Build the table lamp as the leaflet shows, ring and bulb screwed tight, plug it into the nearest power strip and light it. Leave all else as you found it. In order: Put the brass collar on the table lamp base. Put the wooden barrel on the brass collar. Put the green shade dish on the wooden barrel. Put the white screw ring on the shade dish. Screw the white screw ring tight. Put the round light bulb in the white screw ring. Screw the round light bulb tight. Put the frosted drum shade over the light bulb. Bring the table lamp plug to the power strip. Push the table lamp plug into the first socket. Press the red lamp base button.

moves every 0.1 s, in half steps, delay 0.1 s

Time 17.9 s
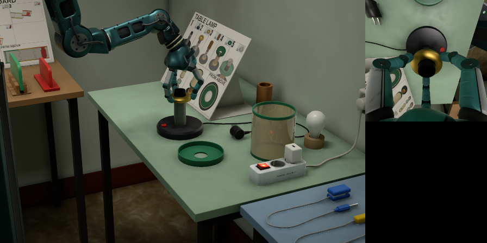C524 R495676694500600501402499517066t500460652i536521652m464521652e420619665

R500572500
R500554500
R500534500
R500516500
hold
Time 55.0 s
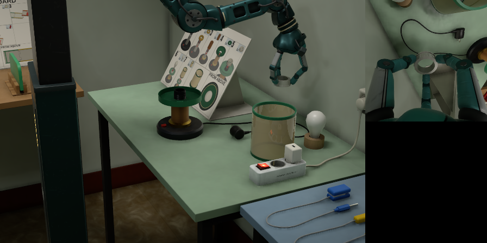C524 R575659699488599504405487528048t500467652i528516652m471516652e501604684

hold
hold
Ri488493496m513491495
Rm513491495
Rm513491495 B497500497
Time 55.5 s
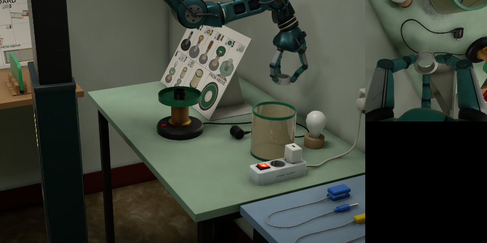C524 R574659699488599504405487528048t500467652i528516652m471516652e501604684

Rm513491495 B490500488
Rm513491495 B479501474
R495496496m513491495 B467501460
R492494494501502498500m513491495 B457502450
R492494494m513491495 B449503440
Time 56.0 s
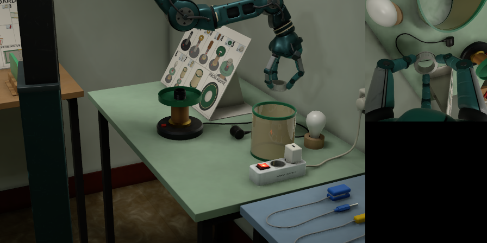C524 R565660679488599505409487539048t500467652i528516652m472516652e490604673

R493496495m513491495 B443503433
Rm513491495 B439504430
Rm513491495 B438504427
Rm513491495 B438504427
Rm512491495 B440504431
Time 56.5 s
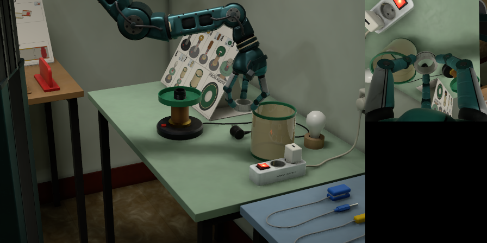C524 R531659637490599508423487562048t500467652i528516652m472516652e457604651

Rm512491495 B445504436
Rm512491495 B452503445
Rm512491496 B461502455
Rm512491496 B471502467
R508504503m512490496 B481501479
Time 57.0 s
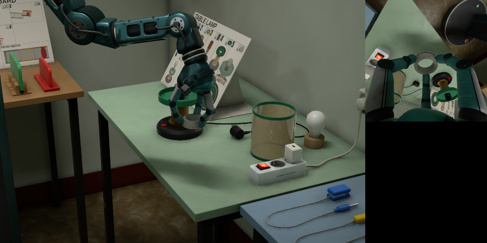C524 R499659614493599510437487577048t500467652i528516652m471516652e430604642

Rm512490495 B492501493
R506502501m512490495
R506502501m512490495
R504502500m512490495
Rm512490495
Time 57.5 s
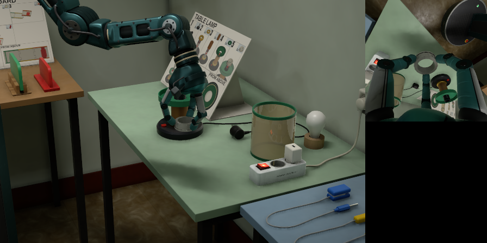C524 R498659613492599510438487577048t500467652i528516652m472516652e428604642

Rm512490495
Rm512490495
Rm512490495
Rm512490495
Rm512490495
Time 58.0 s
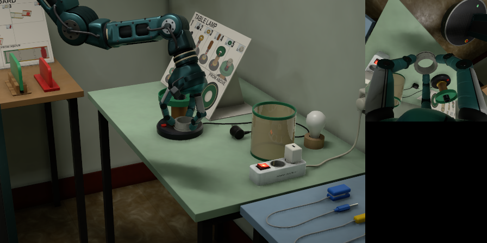C524 R497659613492599510438487577048t500467652i528516652m472516652e428604642

R500500504500498500500m512490495
R497498528500492500500m512490495
R498498556500482500500m512490495
R497500582500472500500m512490495
R497500598500468500500m512490495
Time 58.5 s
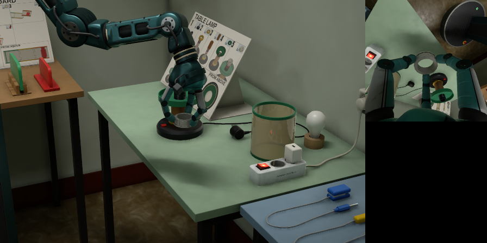C524 R497659624491599509428487569048t500467652i528516652m472516652e426607647

R496500604500466500500t500511496m512490495
R498498604500464500500m512490495
R496498602502464500500m512490495
R497500600502464502500m512490495
R497500598500464502500m512490495
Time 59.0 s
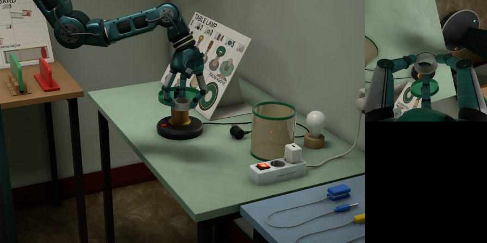C524 R496659652488599505410487541048t500468652i528516652m472516652e421610658

R497498600502464500500m512490495
R497498600502464500500m512489495
R497500598500464500500m512489495
R497500600502466500500m512489495
R497502598502466500500m512489495
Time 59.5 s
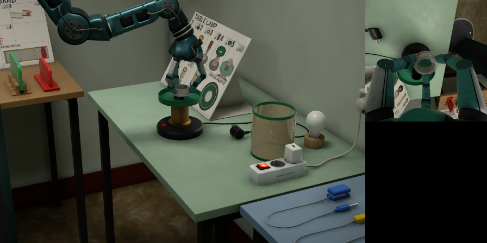C524 R495659680487599501401487508048t500468652i528516652m472516652e421610667

R499504582500470500500m512489495
R497508564500478500500m512489495
R498506536502488500500m512489495
Rm512489495
Rm512489495
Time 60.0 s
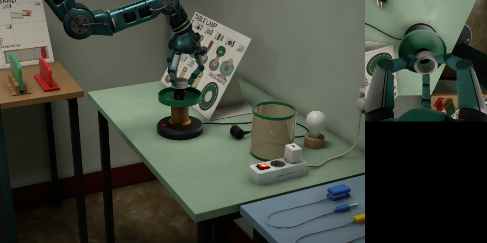C524 R494660694487599498401487491048t500468652i528516652m472516652e422608673

Rm512489495
R500502500m512489495
R500510502500500496500m512489495
R500520502503500494500m512489495
R500524500m512489495
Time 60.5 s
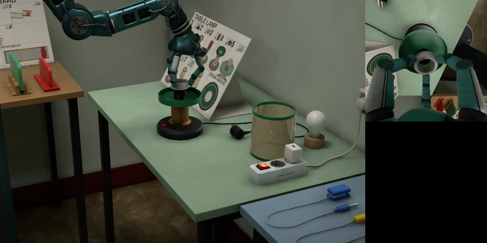C524 R494661694488599499401488491048t500468652i528516652m472516652e422609672

R500526498m512489495
R500524500i489493496m512489495
R500524500m512489495
R500516500m512489495
Rm512489495
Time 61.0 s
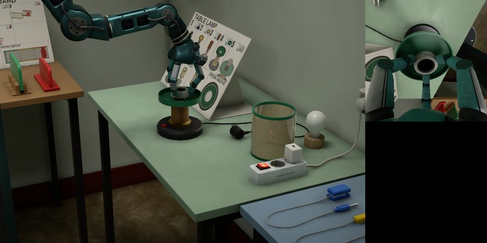C524 R494668694489599500401489491048t500468652i528516652m471516652e421609672

Rm512489495
Rm512489495
R500500498500504500500m512489495
R500502498500520500500m512489495
R500502498500540500500m512489495
R500502498500562500500m512489495
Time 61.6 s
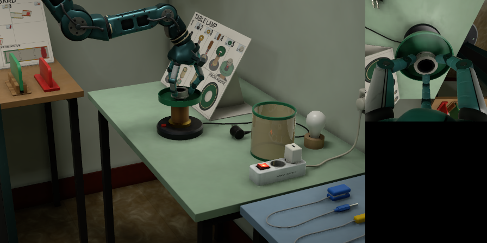C524 R494668694489599501401489497048t500468652i528516652m471516652e421609672

R500502498498582500500m512489495
R500502498498594500500m512489495
R500502500500600500500m512489495
R500502500500604500500m512489495
R500502500500604500500m512489495
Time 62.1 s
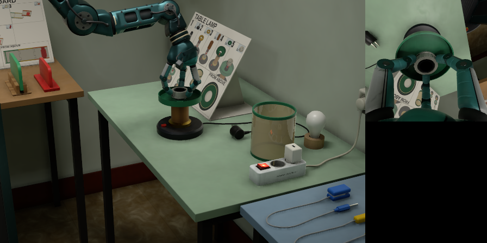C524 R494668694494599509434489574048t500468652i528516652m472516652e426604678

R502502500500604500500m512489495
R502502500500604502500m512489495
R502502500500604502500m512489495
R502502500500604500500m512489495
R502502500500604500500m512489495
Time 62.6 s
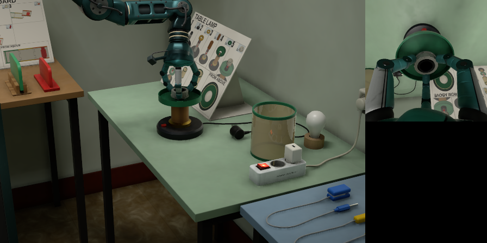C524 R494668694504599510525489596048t500468652i528516652m472516652e438593681

R504502500500602500500m512489495
R504502498502582502500m512489495
R504502498502556500500m512489495
R504502498502530500500m512489495
Rm511489495
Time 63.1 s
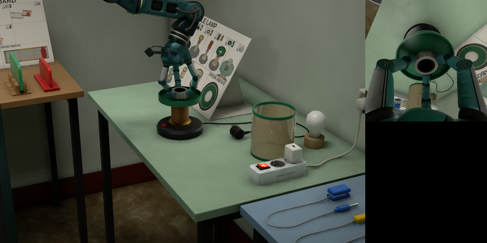C524 R494668694510599504582490557048t500467652i528516652m472516652e446584681

Rm511489495
Rm511489495
R504502498500500500500t500508498i492495498m509492497
Rt500503499i497498499m503497499
R504500498t500499500i501500500m499500500
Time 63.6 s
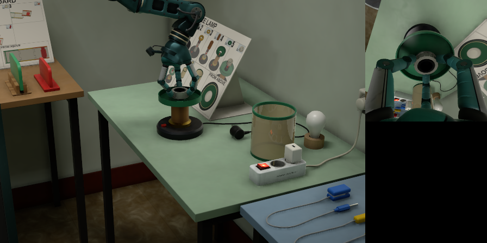C524 R494668694509599504584490553049t500467652i528516652m472516652e447582682

R502498498t500499500m499501500
R502498498502496498500t500498500i501501500m498501500
R502498498502480498500t500498500i501501500m498501500
R502498498504460500500t500498500i501501500m498501500
R502500500502436500500
